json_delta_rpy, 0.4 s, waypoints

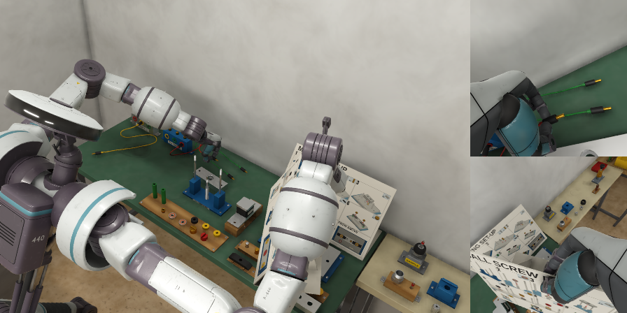R 517 -585 1285, 27 61 -75, 38 -78 -50, 0, tips 22 49 153, 30 66 153, 5 67 154. L 826 -6 872, -3 -1 -100, -99 -12 3, 0, tips 23 -44 132, 27 -70 134, 9 -56 79. Base. Camera -432 -896 2150, 66 40 -63, 56 -83 6

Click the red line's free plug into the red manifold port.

{"right": {"position": {"x": -0.1, "y": 0.1, "z": 0.5}, "rotation": {"roll": 0.1, "pitch": 0.1, "yaw": 0.0}, "thumb": {"thumb_x": 8.4, "thumb_y": 41.6, "thumb_z": -22.8}, "index": {"index_x": -1.2, "index_y": -28.0, "index_z": -16.0}, "middle": {"middle_x": 1.6, "middle_y": -13.3, "middle_z": -6.7}}, "left": {"position": {"x": -26.9, "y": 113.2, "z": 3.2}, "rotation": {"roll": 0.3, "pitch": 3.1, "yaw": 17.1}, "thumb": {"thumb_x": 4.6, "thumb_y": -20.5, "thumb_z": -10.9}, "index": {"index_x": 3.6, "index_y": 19.1, "index_z": -12.1}, "middle": {"middle_x": 0.0, "middle_y": 0.8, "middle_z": 0.6}}, "base": {"forward": 0.1, "left": -0.1, "turn_left": 0.0}}
